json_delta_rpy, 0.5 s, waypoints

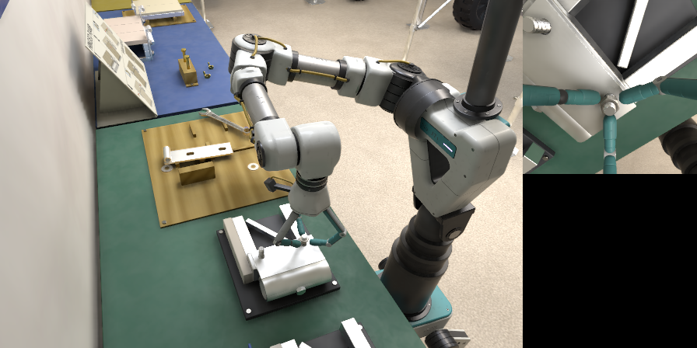R 419 40 47, 0 0 -100, -91 -40 0, 24, tips 0 -18 167, 16 9 167, -16 9 167. Base. Camera 658 509 730, -21 -72 -66, -96 28 0

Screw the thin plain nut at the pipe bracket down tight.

{"arm": {"position": {"x": 0.0, "y": -0.4, "z": 0.6}, "rotation": {"roll": 0.0, "pitch": -0.3, "yaw": 75.7}, "thumb": {"thumb_x": 0.0, "thumb_y": -0.3, "thumb_z": 0.8}, "index": {"index_x": 1.0, "index_y": 0.0, "index_z": 0.0}, "middle": {"middle_x": 0.7, "middle_y": -0.5, "middle_z": -0.1}}}
